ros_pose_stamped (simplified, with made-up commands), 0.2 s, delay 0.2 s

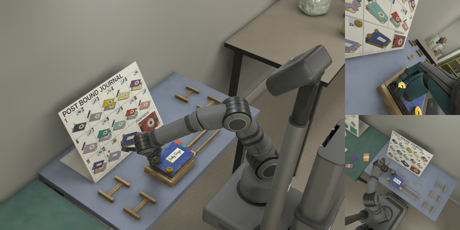R 416 166 59, 0 -1 -100, 27 -96 1, 11, tips 11 27 103, 20 45 104, 3 56 105. Base. Camera -305 1083 1264, 44 -63 -64, -80 -60 4
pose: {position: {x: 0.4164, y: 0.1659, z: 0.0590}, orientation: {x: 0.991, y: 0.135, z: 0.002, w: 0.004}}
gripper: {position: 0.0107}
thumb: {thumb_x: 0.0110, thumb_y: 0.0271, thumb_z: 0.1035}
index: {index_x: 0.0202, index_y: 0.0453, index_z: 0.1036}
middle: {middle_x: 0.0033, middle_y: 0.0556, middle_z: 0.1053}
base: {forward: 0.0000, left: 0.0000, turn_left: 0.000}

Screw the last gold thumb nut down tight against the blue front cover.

pose: {position: {x: 0.4118, y: 0.1649, z: 0.0573}, orientation: {x: 0.991, y: 0.131, z: -0.001, w: 0.003}}
gripper: {position: 0.0167}
thumb: {thumb_x: 0.0109, thumb_y: 0.0241, thumb_z: 0.1038}
index: {index_x: 0.0219, index_y: 0.0481, index_z: 0.1037}
middle: {middle_x: 0.0037, middle_y: 0.0581, middle_z: 0.1054}
base: {forward: -0.0001, left: -0.0001, turn_left: 0.000}
